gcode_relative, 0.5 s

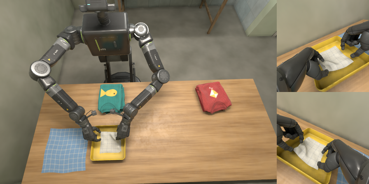R 636 -86 60, 3 38 -93, 99 9 7, 19, tips 15 23 124, 15 71 125, 6 43 74, -10 40 66, -21 39 59. L 633 32 60, 3 -38 -92, -99 11 -7, 19, tips 15 -23 125, 15 -71 125, 7 -44 74, -10 -40 66, -21 -39 59. Base. Camera 802 171 1074, -42 2 -91, 5 100 -1

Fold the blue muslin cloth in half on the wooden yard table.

T1 G91 G1 X-0.9 Y-2.8 Z34.8 A0.0 B2.9 C-0.1 S19.5
T2 G91 G1 X-1.3 Y2.6 Z34.9 A0.4 B2.9 C0.1 S19.8
